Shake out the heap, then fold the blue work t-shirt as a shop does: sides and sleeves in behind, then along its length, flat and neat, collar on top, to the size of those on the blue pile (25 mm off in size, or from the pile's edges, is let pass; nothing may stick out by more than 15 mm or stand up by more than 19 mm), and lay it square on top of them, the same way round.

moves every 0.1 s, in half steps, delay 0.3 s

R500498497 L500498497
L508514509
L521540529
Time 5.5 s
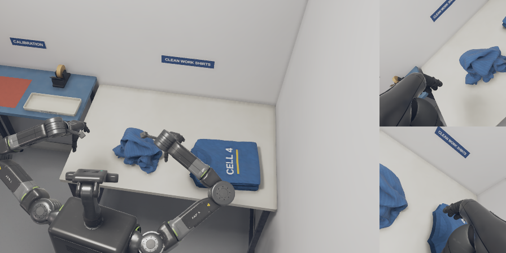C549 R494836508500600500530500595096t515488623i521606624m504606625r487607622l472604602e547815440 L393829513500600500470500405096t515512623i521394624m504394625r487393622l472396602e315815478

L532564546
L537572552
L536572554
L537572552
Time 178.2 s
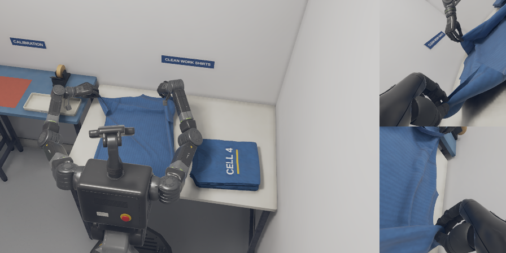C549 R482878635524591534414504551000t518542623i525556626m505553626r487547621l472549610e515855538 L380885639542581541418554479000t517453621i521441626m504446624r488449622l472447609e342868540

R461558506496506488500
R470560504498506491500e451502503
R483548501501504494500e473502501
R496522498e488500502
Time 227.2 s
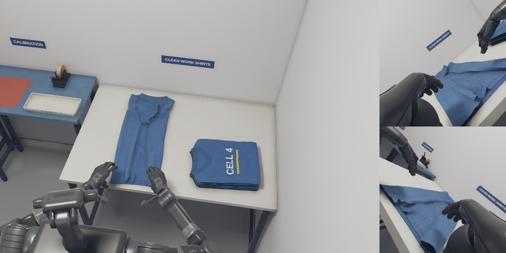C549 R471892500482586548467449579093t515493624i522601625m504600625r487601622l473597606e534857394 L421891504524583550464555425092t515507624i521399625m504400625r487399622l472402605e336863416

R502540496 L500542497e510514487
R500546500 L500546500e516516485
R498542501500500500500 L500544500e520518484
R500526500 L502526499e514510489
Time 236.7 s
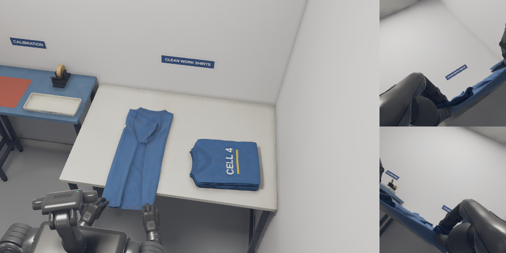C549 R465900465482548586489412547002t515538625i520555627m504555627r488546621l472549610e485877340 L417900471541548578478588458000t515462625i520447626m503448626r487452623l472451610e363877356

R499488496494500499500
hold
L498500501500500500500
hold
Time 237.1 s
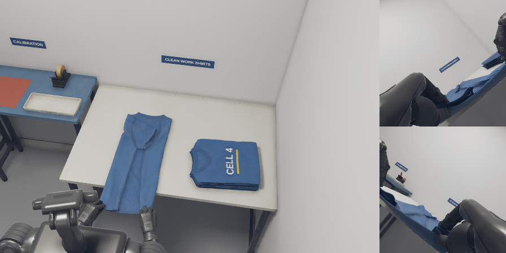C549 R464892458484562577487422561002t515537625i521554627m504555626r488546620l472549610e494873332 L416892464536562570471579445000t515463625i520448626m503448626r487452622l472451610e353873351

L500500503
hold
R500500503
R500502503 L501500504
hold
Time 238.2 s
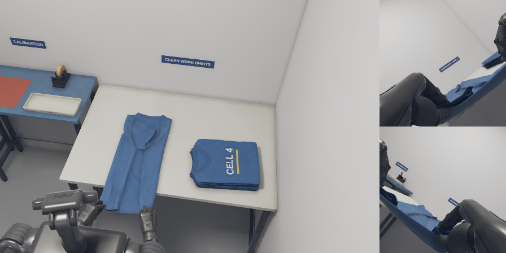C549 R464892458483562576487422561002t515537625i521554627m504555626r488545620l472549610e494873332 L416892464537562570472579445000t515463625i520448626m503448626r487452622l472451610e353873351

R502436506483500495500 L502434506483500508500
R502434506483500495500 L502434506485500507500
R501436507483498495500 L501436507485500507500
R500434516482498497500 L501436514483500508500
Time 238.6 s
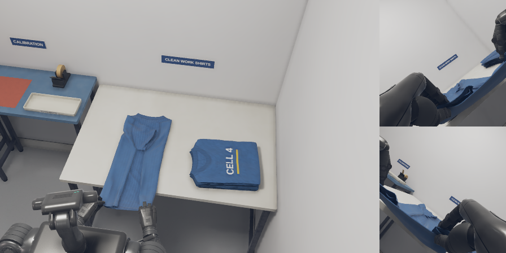C549 R464883458485568572486427567002t515537625i521553627m504554626r488545620l472549610e501872335 L416883464534568565469573439000t515463625i520448626m503448626r487452622l472451610e348873355

R502438524479500496500 L503436526482500509500
R504436533479500496500 L505436532480500511500e495510615
R504436533478500495500 L505436535480500511500
R504436533479500494500 L505438532480500511500
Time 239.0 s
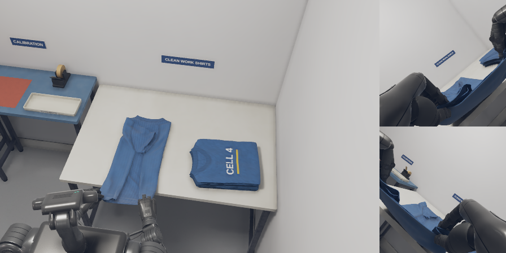C549 R464871460486576563483435574002t515537625i521553627m504554626r488545620l472549610e513872345 L416871466530576558465565432000t515463625i520448626m503448626r487452622l472451610e342874366

R504438533479500494500 L504438533480500511500
R505442537479500496500 L505442537480500511500
R505448545479500496500 L505448545482500509500
R506452549478500495500 L506452549481500508500
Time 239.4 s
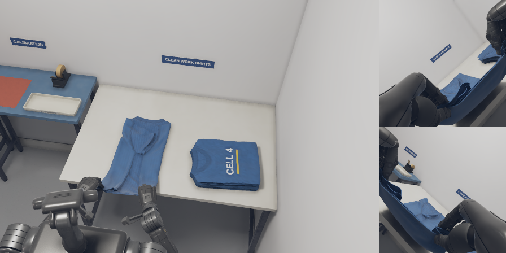C549 R465860465489584552482446582002t515537625i521553627m504554626r488545620l472549610e518874366 L417860472525584548461554425000t515463625i520448626m503449626r487452622l472451610e343876388

R505454547481500495500 L507454546482500509500
R504468530486500496500 L504468530488500507500
hold
hold
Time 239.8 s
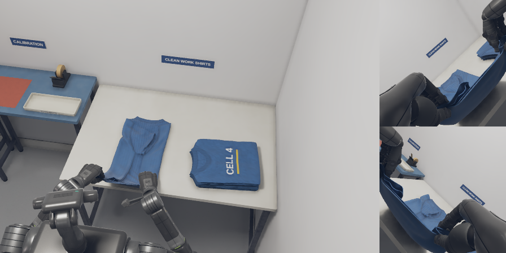C549 R466850473491591540480459589002t515537625i521553626m504554626r488545620l472549610e517870389 L418850479520591537458541419000t515463625i520448626m503449626r487452622l472451610e350873410

hold
hold
hold
L498498501
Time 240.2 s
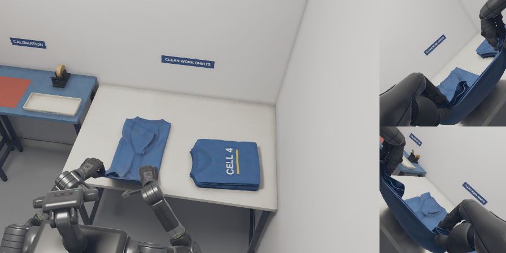C549 R467848476492593536480463591002t515537625i521553626m504554626r488545620l472549610e516867399 L419848482517593533457537418000t515463625i520448626m503449626r487452622l472451610e354869419

L499498498
R500498497
hold
hold
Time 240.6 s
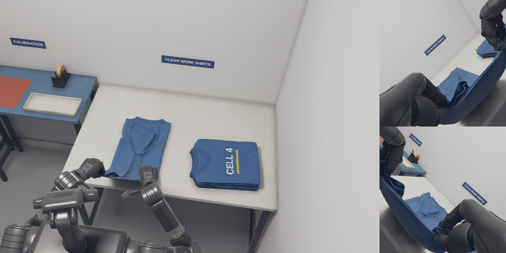C549 R467848476492593536480463591002t515537625i521553626m504554626r488545620l472549610e516867399 L418848482517593533457537418000t515463625i520448626m503449626r487452622l472451610e354869419

hold
R500498500
R501492507497502500500 L499492506496498501500
R500478523487504497500 L500478523488496504500
R500464538479504496500 L503464542481496508500
R500456551475506495500 L505456550476496512500
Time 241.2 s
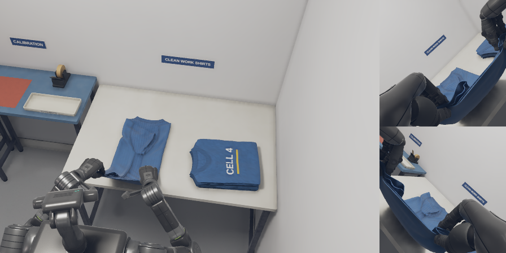C549 R467847476492593536480463591002t515537625i521553626m504554626r488545620l472549610e516867399 L418848482517593533457537418000t515463625i520448626m503449626r487452622l472451610e354869419

R502462544478504495500 L504462543479496512500
R500474526 L502474524488496507500
R500488503494500499500
hold
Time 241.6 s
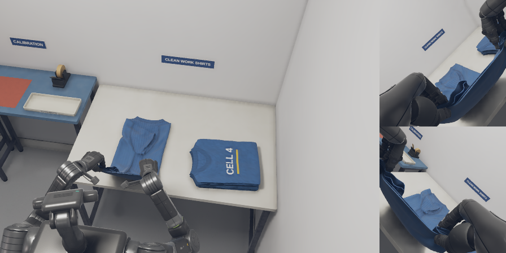C549 R467842481495596526482473595002t515537625i521553626m504554626r488545620l472549610e513861412 L419843488512596524458527413000t515463625i520448626m503449626r487452622l472451610e359863431

hold
R500498500
hold
hold
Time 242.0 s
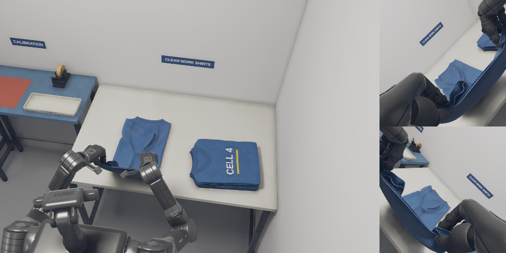C549 R467839484496598520482479596002t515537625i521553626m504554626r488545620l472549610e511857418 L419840491509598518458520411000t515463625i520448626m503449626r487452622l472451610e363859436

B505500500
B514500500
B525500499
B534500499
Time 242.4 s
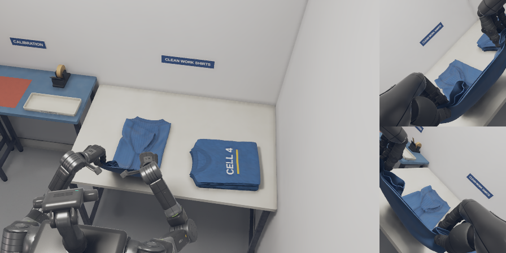C549 R467840485496598520482479596002t515537625i521553626m504554626r488545620l472549610e511857418 L419840491509598518458521411000t515463625i520448626m503449626r487452622l472451610e362859436

B542500499
B549500499
B556500499
B560500499
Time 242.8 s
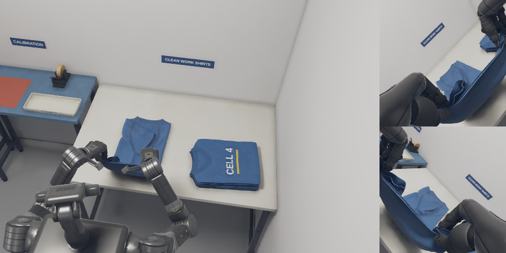C549 R468839490496598521482479596002t515537625i521553626m504554626r488545620l472549610e512857426 L420839496509598519458521412000t515463625i520448626m503449626r487452622l472451610e364859445

B563500499
B565500499
B565500499
B564500499
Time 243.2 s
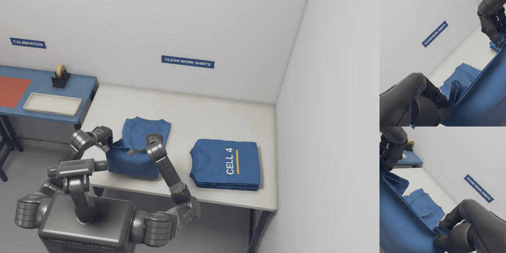C549 R471839511496598520482479596002t515537625i521553626m504554626r488545620l472549610e515857448 L423840517509598519458521412000t515463625i520448626m503449626r487452622l472451610e366859467

B561500499
B556500499
B551500499
B543500499
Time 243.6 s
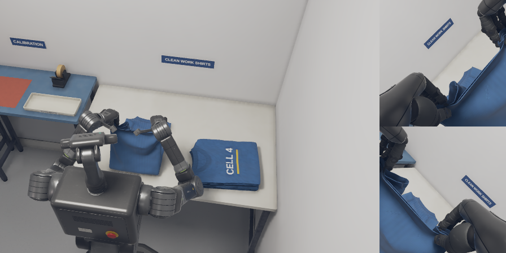C549 R475840541496598520483479596002t515537625i521553626m504554626r488545620l472549610e519857474 L427840548509598518458521412000t515463625i520448626m503449626r487452622l472451610e370859494

B535500499
B526500499
B517500499
hold
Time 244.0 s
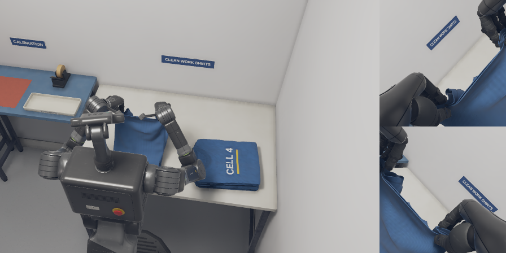C549 R478840562496598520483479596002t515537625i521553626m504554626r488545620l472549610e521857495 L430840569509598518457520412000t515463625i520448626m503449626r487452622l472451610e373859515

hold
hold
hold
hold
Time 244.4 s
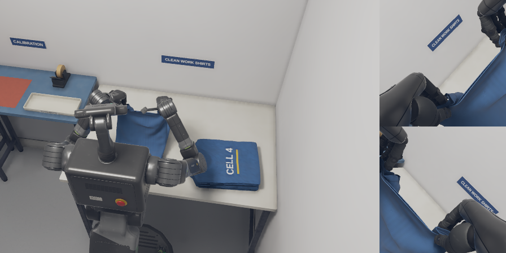C549 R480840570496598520483479596002t515537625i521553626m504554626r488545620l472549610e523857502 L431840577509598518457520412000t515463625i520448626m503449626r487452622l472451610e374859523

hold
hold
hold
hold
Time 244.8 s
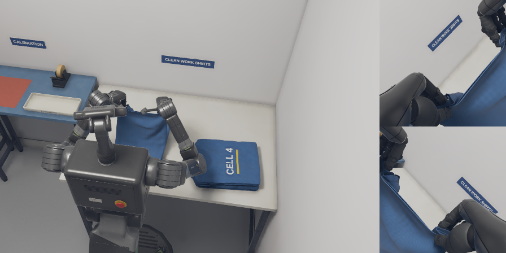C549 R479839569496598520483479596002t515537625i521553626m504554626r488545620l472549610e522857502 L431840576509598519457521412000t515463625i520448626m503449626r487452622l472451610e374859522

hold
hold
hold
hold
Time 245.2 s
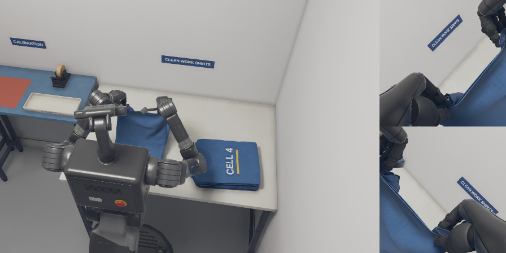C549 R479840569496598520483479596002t515537625i521553626m504554626r488545620l472549610e522857502 L431840576509598518457521412000t515463625i520448626m503449626r487452622l472451610e374859522

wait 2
R499518511493502501500 L499518508493498501500
R499540524487502503500 L499540521487496500500
R498556532483502504500 L500556531482494499500
R498556532483502504500 L498556532482494499500
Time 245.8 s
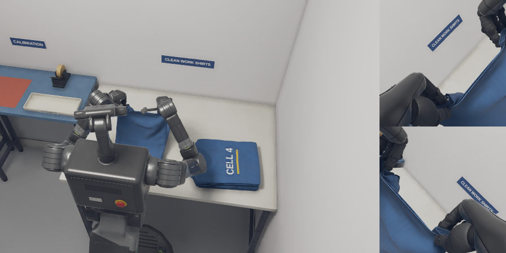C549 R479840569496598520483479596002t515537625i521553626m504554626r488545620l472549610e522857502 L431840576509598518457520412000t515463625i520448626m503449626r487452622l472451610e374859522

R498556532483504504500 L500554531481494502500
R498554532483504504500 L498554530481494502500e494494505
R501558536483504504500 L502556534483496501500e486488511
R504560540481504505500 L501558540482494499500e490486513
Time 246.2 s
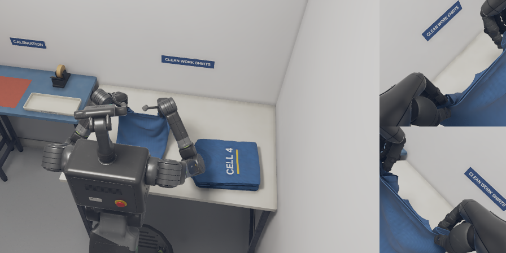C549 R479850575494599509485490598002t515537625i521553626m504554626r488545620l472549610e521858502 L431850582509599507461510409000t515463625i520448626m503449626r487452622l472451610e375860521

R504564543480504504500 L504562543480494498500
R505562545481506505500 L505562545479494499500
R505562545481506505500e499480521 L505564545480496501500e508480519
R507562543481506505500e503474526 L505562545482496499500e505474525
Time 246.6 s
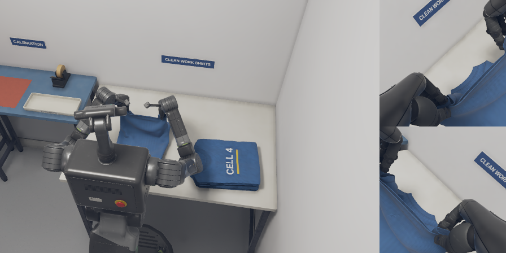C549 R479862582491600496488502599002t515537625i521553626m504554626r488545620l472549610e518858503 L432862588508600494464498407000t515463625i520448626m503449626r487452622l472451610e374858523

R509566546483504504500e501470530 L504566546482494499500e506472526
R507570546483504504500e494468531 L505570547482494499500e513470528
R506572549483506504500e485466535 L505572550483494501500e525466531
R509570549483506504500 L505572550483496501500e538464531
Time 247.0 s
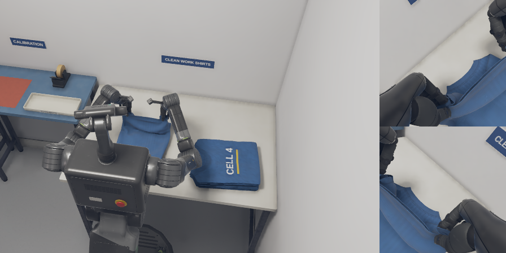C549 R481874591487598483491516598002t515537625i521553626m504554626r488545620l472549610e517855507 L433874597508598481466485407000t515463625i520448626m503449626r487452622l472451610e375855526

R507568546481502502500 L505568545483498501500e552458532
R503562539483500501500 L505562537484500503500e558452533
R502538522489498499500 L502538522490502503500
L501516507
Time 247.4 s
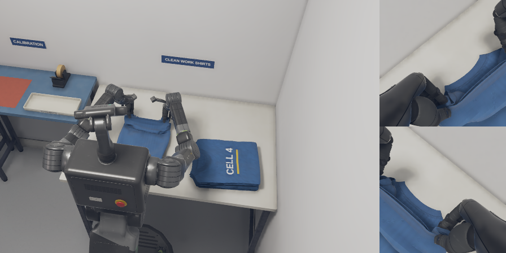C549 R482888600484595472493527596002t515537625i521553626m504554626r488545620l472549610e514848514 L434888606508595469469473409000t515463625i520448626m503449626r487452622l472451610e380849532

R500500497
hold
R500498497
hold
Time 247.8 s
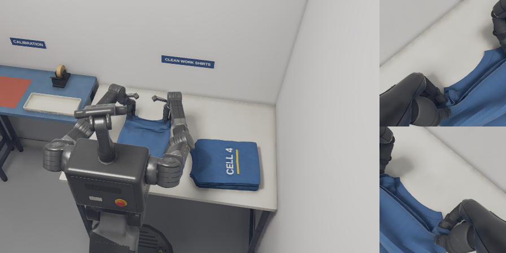C549 R482895604484592465492534594002t515537625i521553626m504554626r488545620l472549610e507841521 L434895610507592462469466411000t515463625i520448626m503449626r487452622l472451610e388842536

hold
hold
R499496496 L499496496
hold
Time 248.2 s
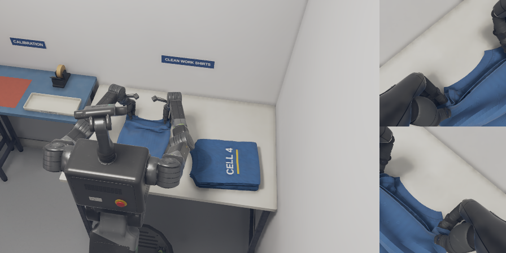C549 R482895604484593465493534594002t515537625i521553626m504554626r488545620l472549610e507841521 L434895610507593463469467411000t515463625i520448626m503449626r487452622l472451610e388842536

hold
hold
R503500503498502501500 L500502503498498501500
R505504509496504501500 L502504509496496501500
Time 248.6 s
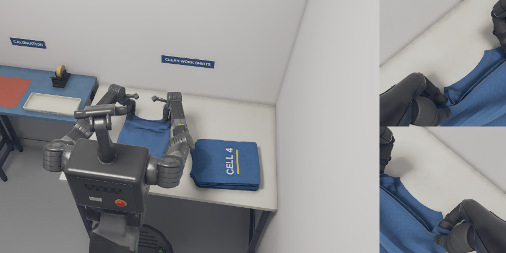C549 R482895604484593466493534594002t515537625i521553626m504554626r488545620l472549610e507842521 L434895610507593463469467411000t515463625i520448626m503449626r487452622l472451610e388842536

R506506513496506501500 L500508513494496502500
R504508512496506501500 L500506513496496501500t504465483
R505504509t503527488i499485493m500493496r499503501l500502500 L500504510t503473488i499515493m501507495r500498500l500498500
R502500506t501514495i500494497m500496498r499506501l499505500 L501498507500498500500t501485495i500507497m501503498r500496499l500496500
R501496504t500499499i500505499m500504499r499513502l499510500 L499496506t500501499i501495500m501494499r500489499l499488501
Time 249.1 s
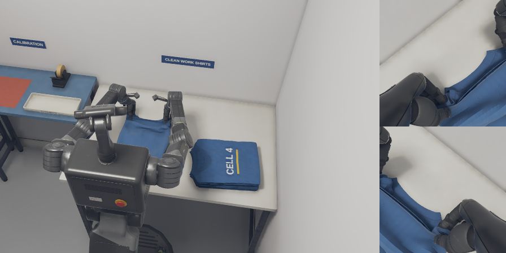C549 R483896605483592464494535593002t515537625i521553626m504554626r488545620l472549610e505838523 L434896611507592461471465411000t515463625i520448626m503449626r487452622l472451610e391839538

R501496504t500502499i499501499m500499499r500508501l500505500 L501496504t500498499i501500499m501499499r500495500l500495500
R502496506t500497499i498505499m500505499r500509500l501508500 L499496506t500503499i500495499m501494499r500492500l500494500
R502494506t500499499i499502499m500502500r500504500l501503500 L499494506t500501499i500498498m501497499r500498500l501499499
R501488507503502497500t500493499i499508499m500508500r500508500l501507500 L499488508501498502500t500507499i500492498m500492499r500493500l501494499
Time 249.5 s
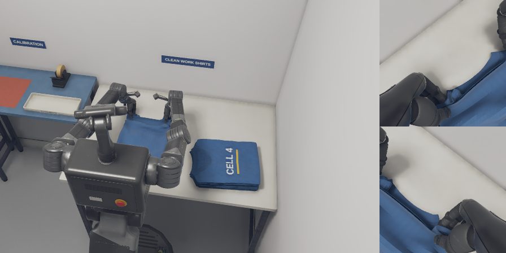C549 R483897607482591463496537593003t515537625i522554626m504555626r488549621l472553609e502834525 L435897614507591460472463411001t515462625i520446626m503447626r487450621l472448609e394835540

R502478509505504496500t500496500i500503500m500502500r500503500l500503500 L499480508504496502500t500503500i500497500m500498500r500498500l500496500
R505474509505506496500t500493500i500506500m500506500r500507500l500507500 L499472511507494502500t500507501i500493501m500494501r500493500l500492500
R506472508505506496500t500497500i501502500m500503500r500504500l500504500 L496474508507494502500i500496501
R506470498507508497500t500492500i500507500m500508500r500509500l500508500 L493470501508492501500t500509500i500492500m500491500r500490500l500491500
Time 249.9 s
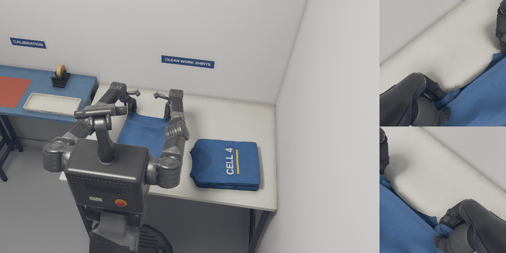C549 R484896609482591464496536593011t515534624i521560625m504560625r487560622l472561610e500831527 L435897615507591460473463411009t515465624i521441624m505440625r487441621l473440609e396831541

R507468487512508496500t500497500i500503500m500503500r500503500l500503500 L487466490511492501500t500502500i500499500m500499500r500498500l500498500
R512468477513510494500t500493500i500507500m500507500r500506500l500507500 L479466481515490503500t500505500i500495500m500495500r500495500l500495500
R511464476515508493500t500497500i500503500m500502500r500502500l500503500 L481466480515492503500t500502500i500498500m500498500r500499500l500498500
R511466476512508493500t500492500i500507500m500507500r500507500l500508500 L481468480515492503500t500507500i500493500m500492500r500493500l500492500
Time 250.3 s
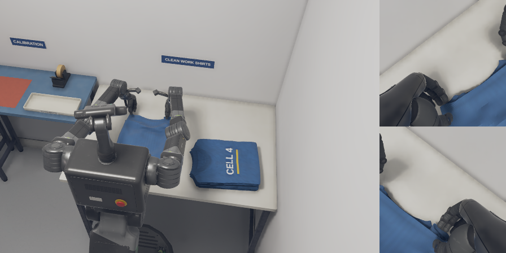C549 R485892612483593468501533594024t515527624i521566625m504566625r487567621l473568610e502832526 L434892618508593464477467409023t515472625i521434625m504434625r487433621l472431609e394832541

R508470478511508494500t500489500i500510500m500510500r500511500l500509500 L483468483513492503500t500512500i500489500m500489500r500489500l500489500
R504478486507506497500l500508499 L489478486t500511500i500489500m500489500r500489500l500490500
R502490493m500506500l500505499 L497488493503498500500i500493500l500494500
hold
